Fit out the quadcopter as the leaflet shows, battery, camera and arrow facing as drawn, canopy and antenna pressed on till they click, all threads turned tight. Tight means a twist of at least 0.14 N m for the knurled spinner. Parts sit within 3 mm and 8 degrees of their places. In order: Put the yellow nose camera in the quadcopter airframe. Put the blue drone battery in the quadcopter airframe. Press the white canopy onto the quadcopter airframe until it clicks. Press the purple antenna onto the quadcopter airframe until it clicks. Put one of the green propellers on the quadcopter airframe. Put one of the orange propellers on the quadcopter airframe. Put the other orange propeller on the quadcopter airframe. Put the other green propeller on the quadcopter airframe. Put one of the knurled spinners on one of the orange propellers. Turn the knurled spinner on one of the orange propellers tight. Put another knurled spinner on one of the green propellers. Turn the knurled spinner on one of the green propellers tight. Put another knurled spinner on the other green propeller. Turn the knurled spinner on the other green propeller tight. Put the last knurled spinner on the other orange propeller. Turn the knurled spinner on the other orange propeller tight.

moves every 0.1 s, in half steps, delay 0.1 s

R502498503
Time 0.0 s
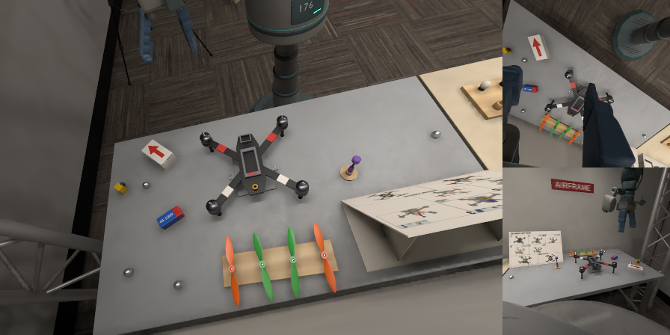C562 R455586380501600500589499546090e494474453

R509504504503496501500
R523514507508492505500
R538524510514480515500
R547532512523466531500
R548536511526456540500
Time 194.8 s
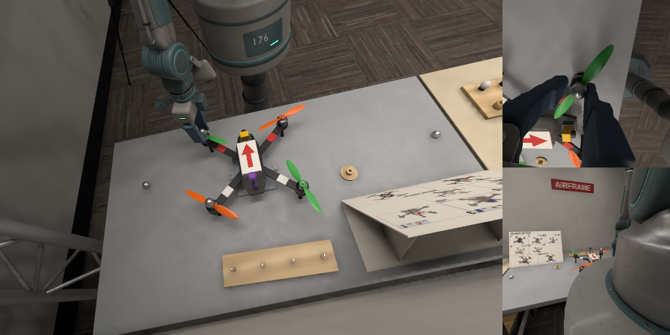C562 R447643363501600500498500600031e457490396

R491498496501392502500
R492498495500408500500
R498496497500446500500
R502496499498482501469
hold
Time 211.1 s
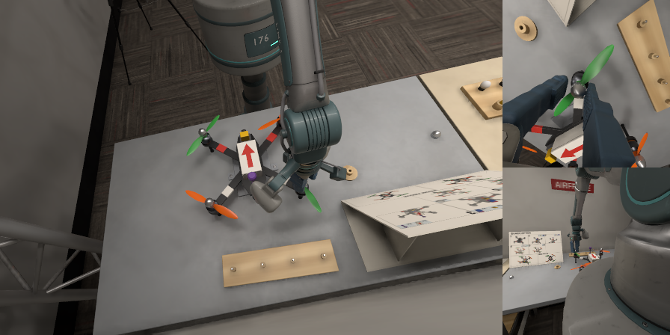C562 R516642311499600501440500420032e502513380

R513498499500382500500
R513496502498382501500
R515496505500382500500
R514496508500382500500
R512498509500382500500
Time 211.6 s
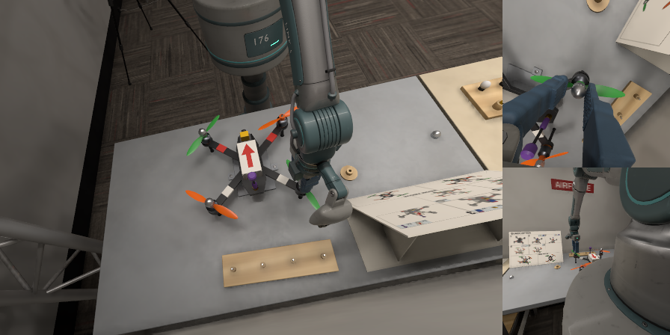C562 R520642311499600500545501411032e504514380

R509498511500382500500
R507498515500382500500
R505498516500382500500
R502496515500382500500
R499496517501382502500
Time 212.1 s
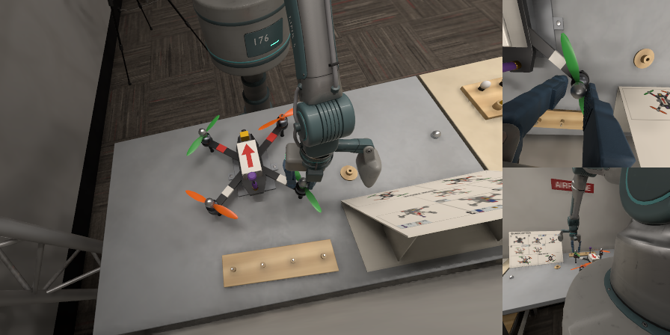C562 R522643314500600498600500502032e505512381

R495496515501382502500
R494498513501382502500
R490498511501382502500
R489498509501382502500
R488498507503382501500
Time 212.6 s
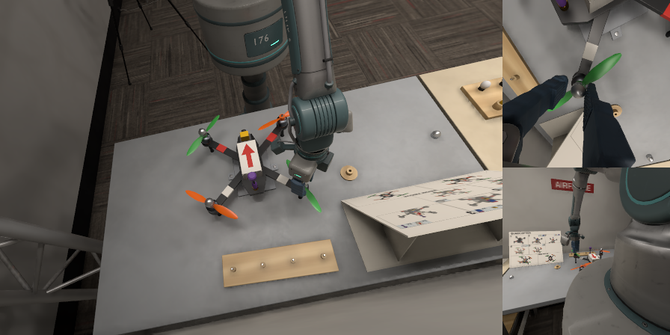C562 R520642317501600499542501591032e504509382

R487496505501382502500
R487496501501382502500
R487496498501382502500
R490498495500382500500
R491498493500384500500
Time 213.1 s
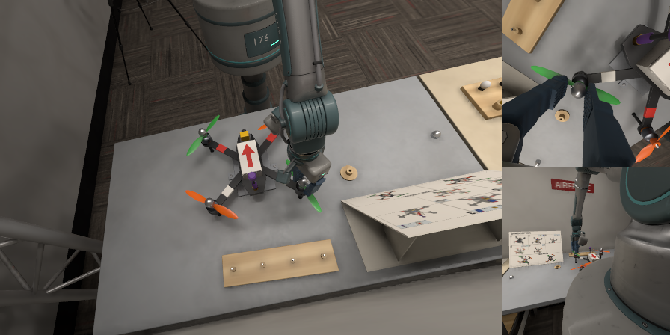C562 R516642316501600501436500577032e502509382

R493498492499392503500
R496498493499408503500
R501498497500446500500
R503496501500482500468
hold
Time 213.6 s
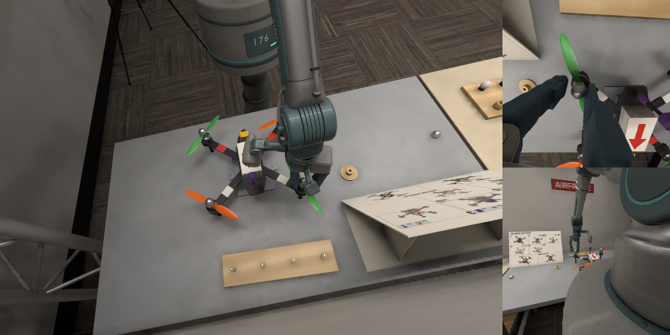C562 R515643314500600501401500510032e502511381

hold
hold
hold
hold
R502496503499506498500
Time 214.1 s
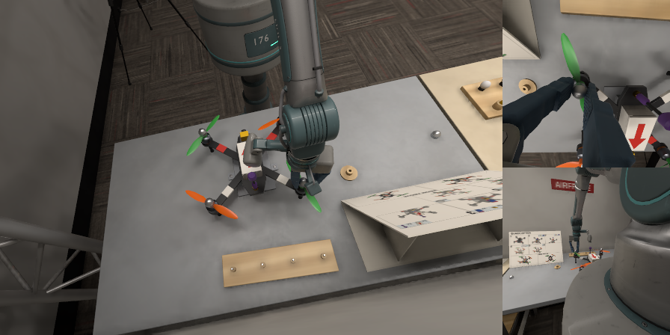C562 R516643314499600501401499511022e502511381

R503496505499540498500
R503496510499576498500
R506496510499600498500
R509496511499612498500
R510496508498618497500
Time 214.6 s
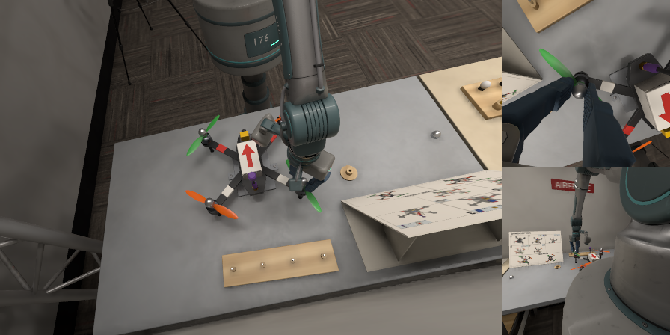C562 R516643316499600501425499566022e502510381

R511496507498618497500
R512496504498618497500
R513496502498618497500
R512496500496618498500
R511496498497618499500
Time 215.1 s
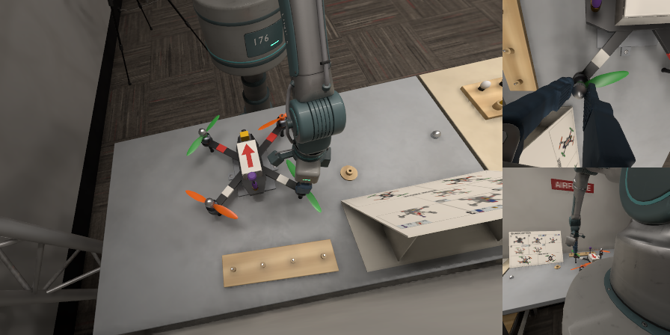C562 R519643316500600501526499596022e504510382

R509496495497618499500
R508496493496618498500
R505496492497618499500
R502496492497618499500
R500496493497618499500
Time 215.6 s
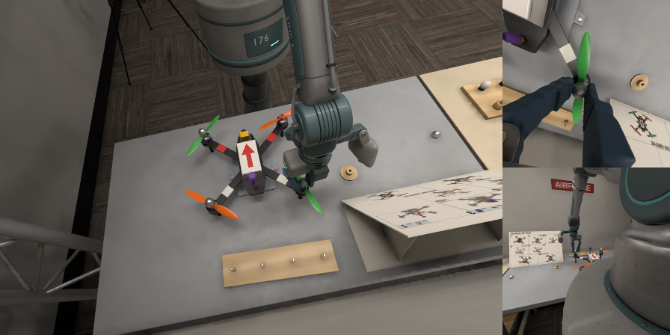C562 R521643314500600500598500518022e505511381

R498496492497618499500
R496496493498618501500
R494496494498620501500
R492496498498620501500
R490496499498618501500
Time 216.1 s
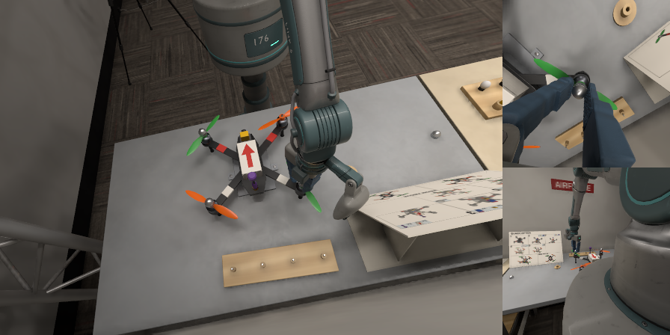C562 R520643311500600500559500419022e504513381

R489496502498618501500
R490496503498618501500
R490496506498618501500
R491496508500616500500
R493496509500608500500
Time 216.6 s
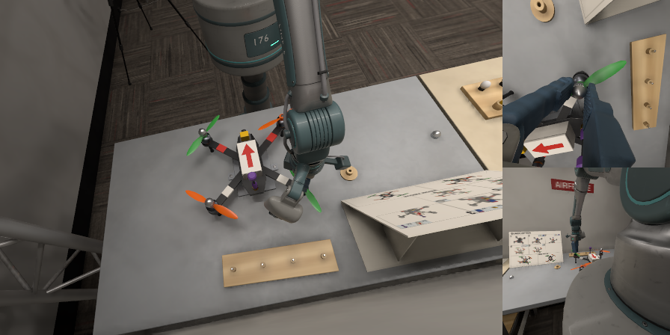C562 R517643311499600500453500412022e503513380

R496496509500592500510
R497496507500554500508
R497496502500518500500
hold
R499498503500500500500
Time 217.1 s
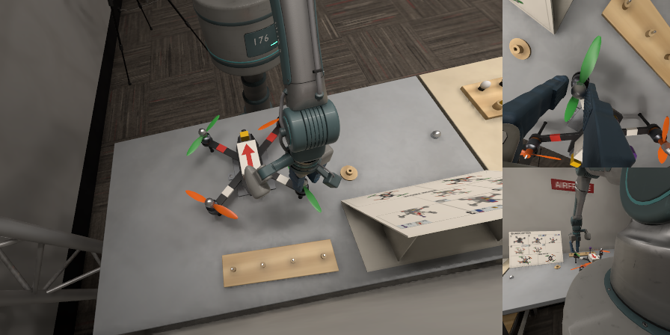C562 R516643312500600501414500450031e502512380

hold
hold
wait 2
R503496498500460500500
R507496496500418500500
R509498495500396500500
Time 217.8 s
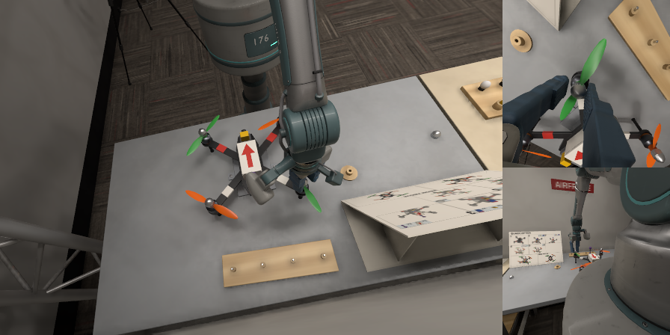C562 R516643311500600501426500433031e502513380

R511498496501388502500
R513496499498382501500
R515496502498382501500
R513496506500382500500
R513496506500382500500
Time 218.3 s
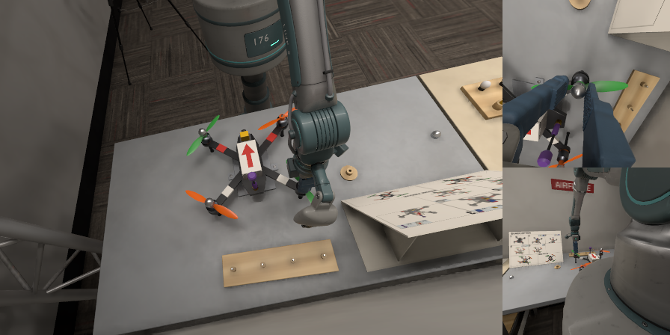C562 R519643311499600500524500403031e504514380

R512498509500382500500
R510498513500382500500
R507498515501382502500
R505496516501382502500
R502496515500382500500
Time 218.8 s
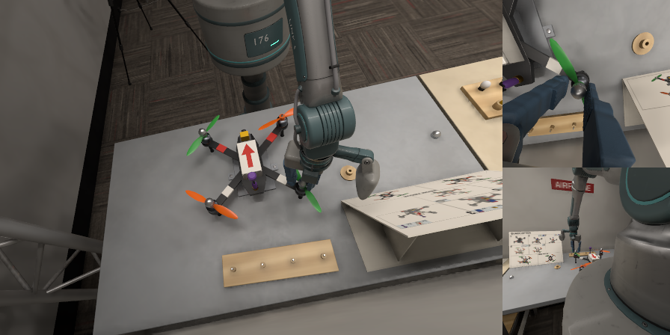C562 R521643313499600499598501479031e505512381

R498496515502382499500
R495498515501382502500
R494498513501382502500
R491498512501382502500
R489496509501382502500
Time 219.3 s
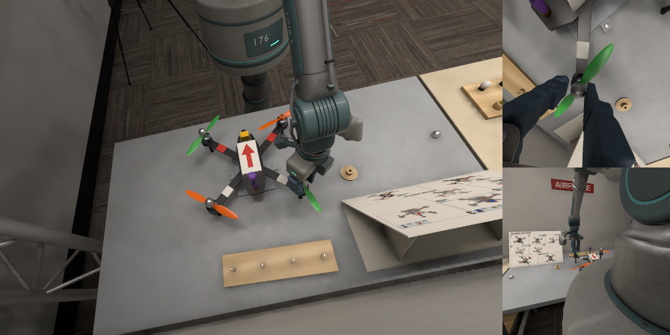C562 R521643316500600499561501579031e505510382

R488498507501382502500
R487498505501382502500
R487498501501382502500
R487496498501382502500
R490496495501382502500
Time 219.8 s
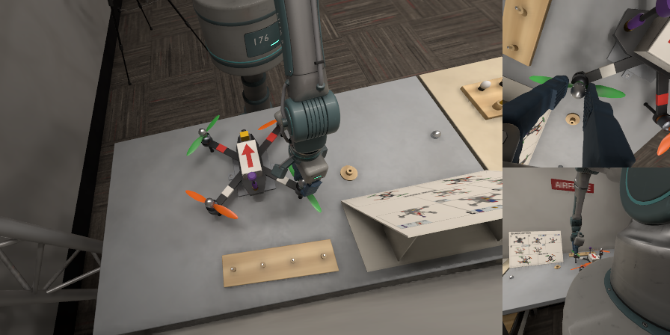C562 R517643317501600500455500589031e503509382

R491498493501384502500
R493498492500392500500
R496498493500408500500
R501496497498444501500
R504496500498480501469
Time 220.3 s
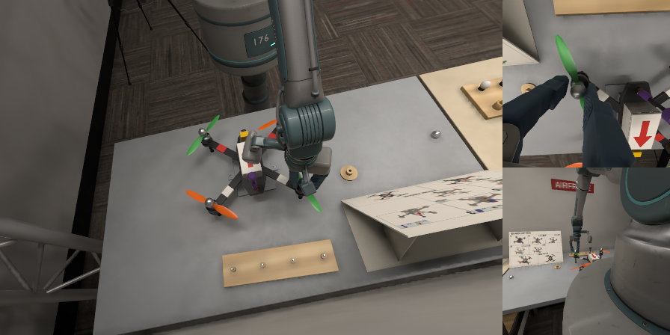C562 R515643314500600501401500514031e501511381

hold
R501496502500502500500
hold
hold
R501496502
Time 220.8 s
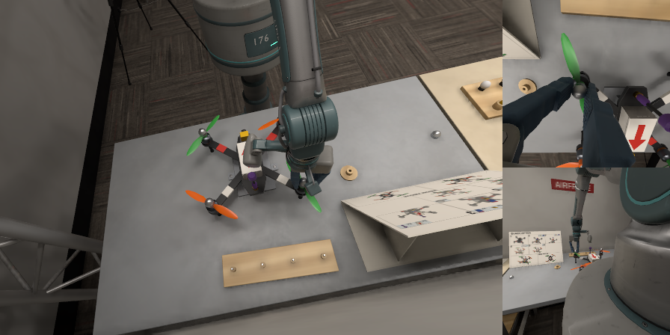C562 R516643314500600501401499510023e502511381

R502496503499508498500
R501496506499540498500
R503496510499576498500
R506496510499602498500
R509496511499614498500
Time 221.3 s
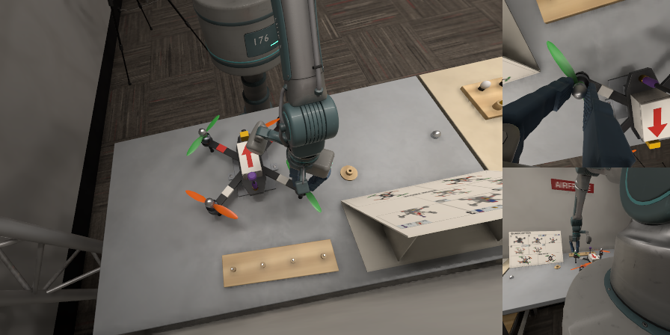C562 R516643315500600501412499548023e502511381

R510496508499616498500
R511496507498618497500
R512496504498618497500
R513496502498618497500
R512496500496618498500
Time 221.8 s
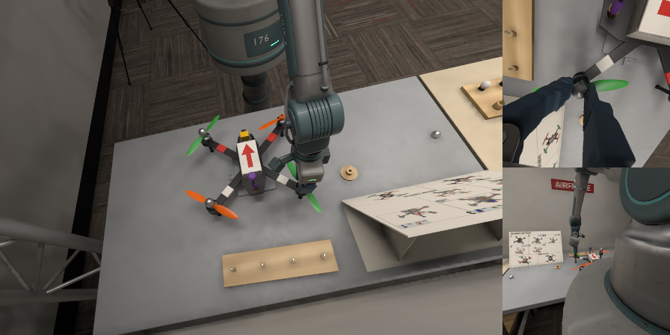C562 R519643317500600501504499600023e504510382

R510496497496618498500
R509496495497618499500
R508496493497618499500
R505496492497618499500
R502496492497618499500
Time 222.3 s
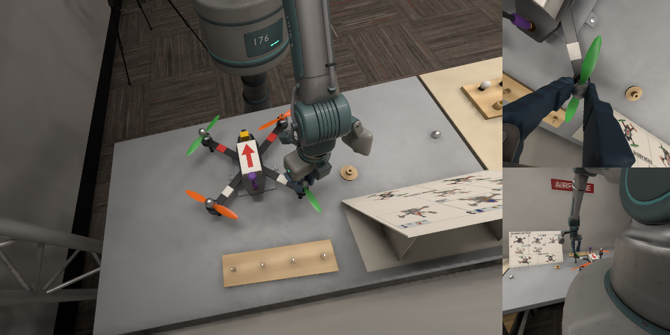C562 R521643315500600500592500539023e505511382

R499496491497618499500
R498496492497618499500
R496496493498618501500
R494496494498618501500
R491496496498618501500
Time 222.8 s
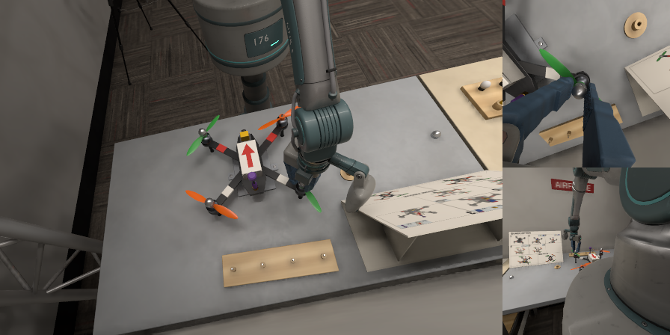C562 R520643312500600500576500434023e505513381

R490496499498618501500
R489496502498618501500
R490496503498618501500
R490496506498618501500
R491496508498616501500
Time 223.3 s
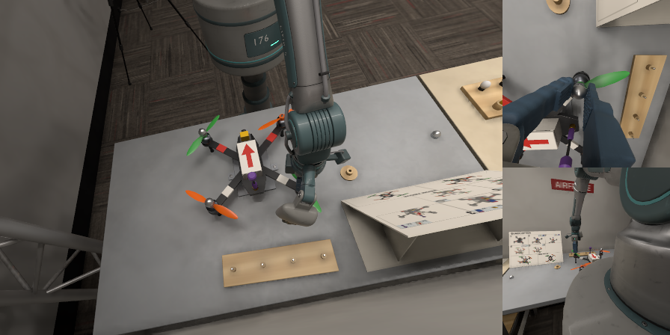C562 R517643311500600500474500404022e503514380

R492496510500608500500
R495496510500592500510
R497496507500556500508
R497496502
hold
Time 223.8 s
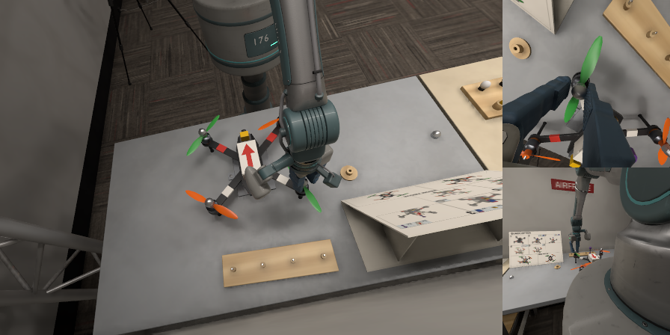C562 R516643312500600500414500450032e502513380

hold
hold
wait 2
R504496500500462500500
R507496496500420500500
R510498497499396503500
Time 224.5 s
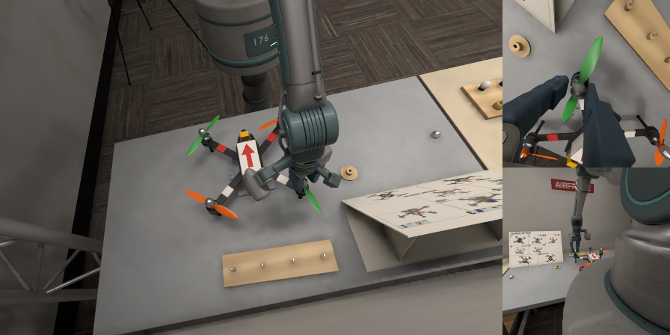C562 R516643312500600501420500440031e502513380

R512498497499386503500
R513496499500382500500
R514496501500382500500
R514496503500382500500
R513496506500382500500
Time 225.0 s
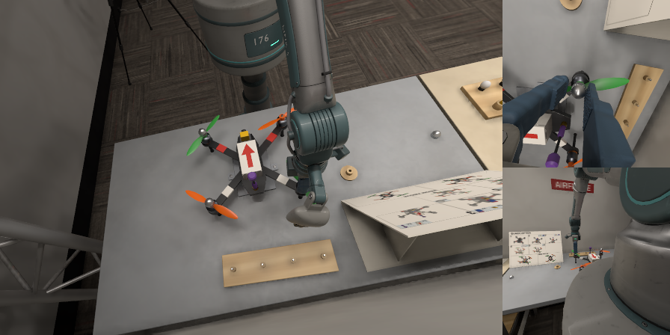C562 R519643311499600500513500401031e504514380

R511496510500382500500
R510498513500382500500
R507498515500382500500
R505498516501382502500
R502496515501382502500
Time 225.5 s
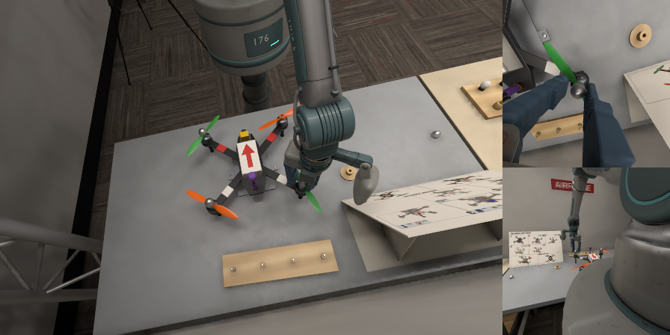C562 R521643313500600499595500469031e505512381

R499498517501382502500
R495498515502382499500
R494496513502382499500
R490496511501382502500
R489498509499382503500
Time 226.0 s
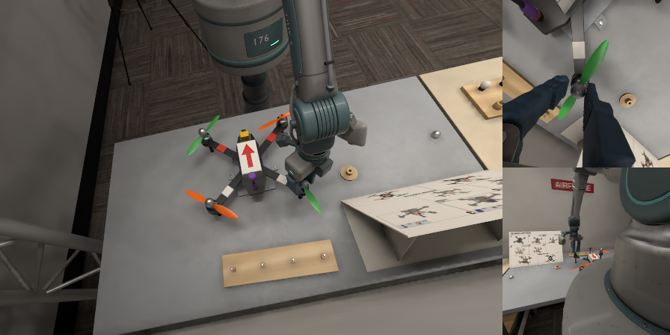C562 R521643316501600499570500572031e505510382

R488498507501382502500
R487498505501382502500
R487498501501382502500
R487498498501382502500
R490496495501382502500
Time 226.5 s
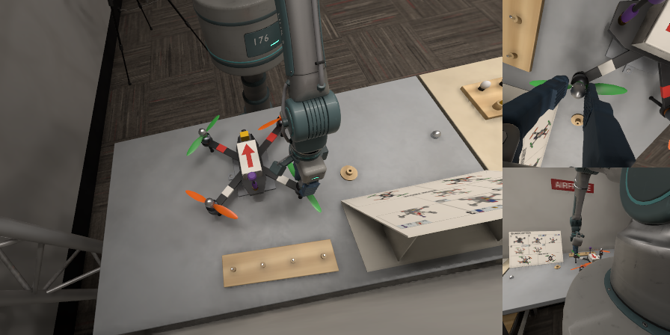C562 R517643317501600500465500594031e503509382

R491496493500384500500
R494498494500392500500
R496498493498408501500
R500496496498444501500
R503496501500480500469
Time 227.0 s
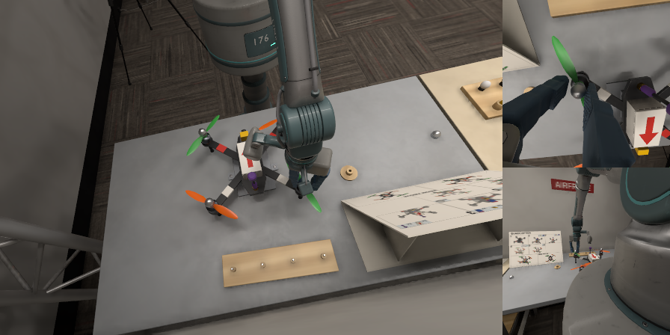C562 R515643314501600501402500519031e502511381

R504496502
R503496501498502501500
R501496502
hold
hold
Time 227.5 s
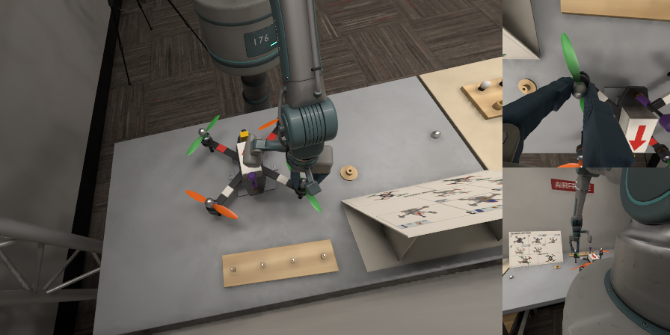C562 R516643314500600501401500510022e502511381

R501496502500506500500
R501496506499540498500
R503496510499578498500
R506496510499602498500
R509496511499612498500
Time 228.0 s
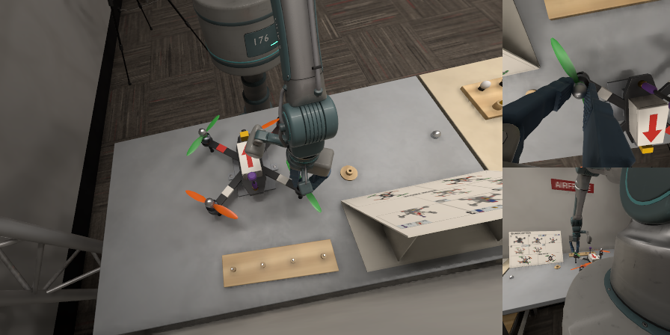C562 R516643315500600500408500539022e502511381

R510496508499618498500
R511496507498618497500
R512496504498618497500
R513496502498618497500
R512496500498618497500
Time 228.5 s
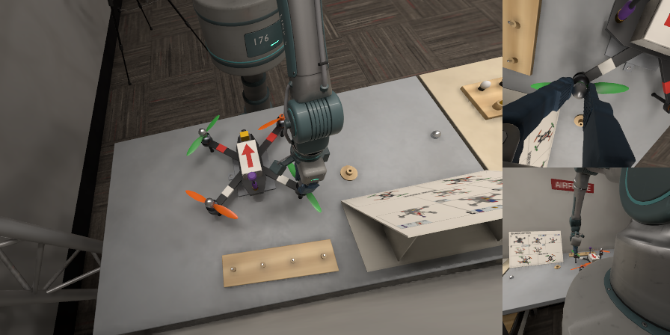C562 R518643317500600500493500600022e504510382

R511496498498618497500
R509496495497618499500
R508496493497618499500
R505496492497618499500
R503496493497618499500
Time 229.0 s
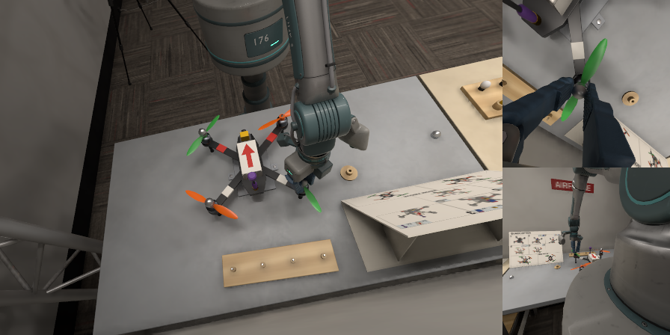C562 R521643315500600500587500549022e505511382

R500496493497618499500
R498496492497618499500
R496496493497618499500
R494496494497618499500
R492496498498618501500
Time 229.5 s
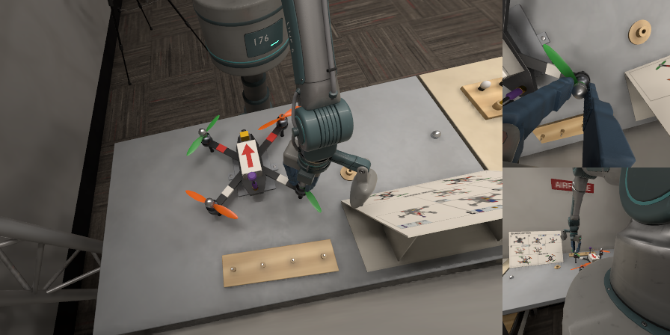C562 R521643312500600500582500443022e505513381

R490496499500618500500
R489496502500618500500
R490496503498618501500
R490496506498618501500
R491496508500618500500
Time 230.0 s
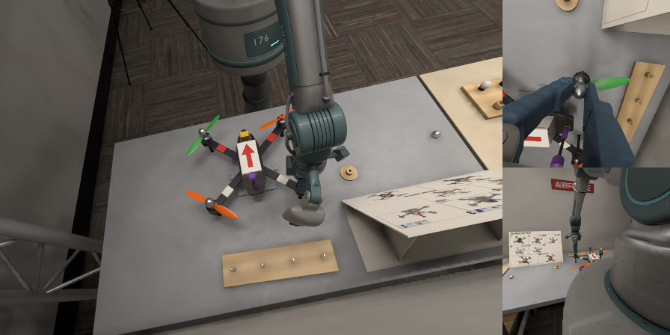C562 R518643311499600500485500401022e503514380

R493496509500608500500
R496496509500592500510
R497496507500556500509
R497496502
hold
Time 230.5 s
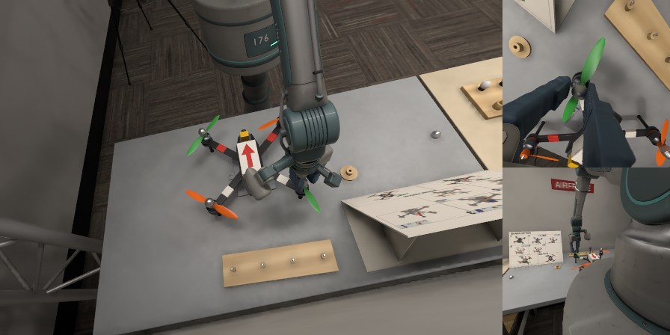C562 R516643312500600500414500449032e502513380

hold
hold
hold
hold
R504498500500460500500
R507498496500420500500
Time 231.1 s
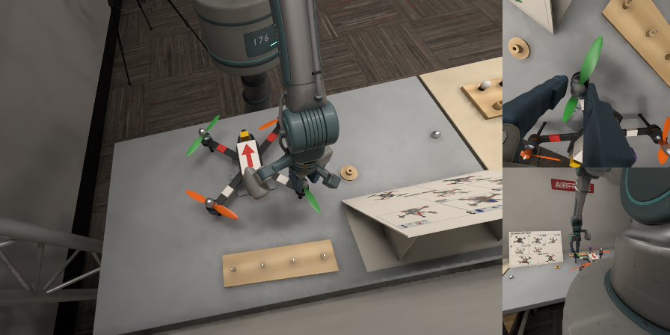C562 R516643312500600501416500446031e502513380

R509496495500396500500
R512496497500386500500
R513496499498382501500
R514496501498382501500
R514496503500382500500
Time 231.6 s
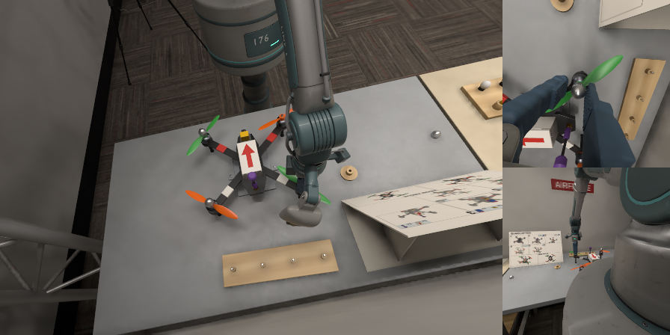C562 R518643311499600500502500400031e503514380

R513498506500382500500
R511498510500382500500
R510496513500382500500
R508496514501382502500
R505498516501382502500
